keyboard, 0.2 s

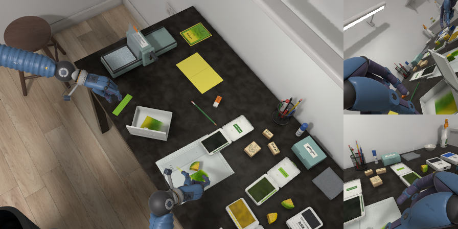R 142 1405 492, 14 66 73, 98 0 -18, 42, tips 15 1 143, 15 82 142, 6 34 80, -9 32 70. L -192 1384 821, 52 85 -10, -83 53 16, 22, tips 16 -15 145, 15 -69 142, 6 -34 79, -9 -31 70. Camera 1568, 3 88 48, 100 -4 0

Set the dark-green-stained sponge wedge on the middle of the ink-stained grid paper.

R> r5 s2 x1
